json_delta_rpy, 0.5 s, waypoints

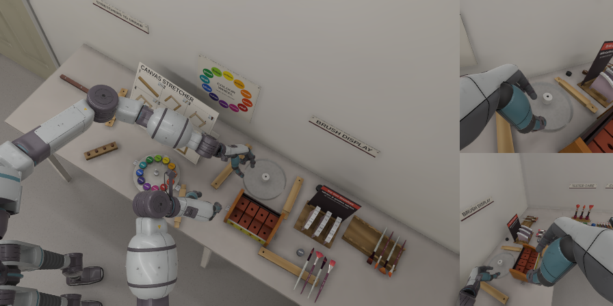R 707 134 443, 31 48 -82, 82 -57 -2, 30, tips 21 23 153, 21 93 155, 9 54 93. L 920 370 111, 38 -49 -78, -78 -62 1, 29, tips 21 -24 154, 22 -92 155, 9 -54 93. Base. Camera 617 -252 1682, 13 41 -90, 99 -10 10

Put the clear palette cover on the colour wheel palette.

{"right": {"position": {"x": -0.8, "y": 0.5, "z": 0.2}, "rotation": {"roll": 0.1, "pitch": 0.0, "yaw": 0.0}, "grip": 0.25, "thumb": {"thumb_x": -0.1, "thumb_y": -1.1, "thumb_z": -0.3}, "index": {"index_x": -0.1, "index_y": -0.7, "index_z": -0.4}, "middle": {"middle_x": -0.8, "middle_y": -0.6, "middle_z": -0.3}}, "left": {"position": {"x": 87.3, "y": -11.0, "z": -38.0}, "rotation": {"roll": 0.5, "pitch": -0.1, "yaw": 14.6}, "thumb": {"thumb_x": 0.1, "thumb_y": 0.1, "thumb_z": 0.0}, "index": {"index_x": 0.5, "index_y": 1.1, "index_z": -0.1}, "middle": {"middle_x": 0.0, "middle_y": -0.1, "middle_z": 0.2}}, "base": {"forward": -0.6, "left": 0.4, "turn_left": 0.0}}
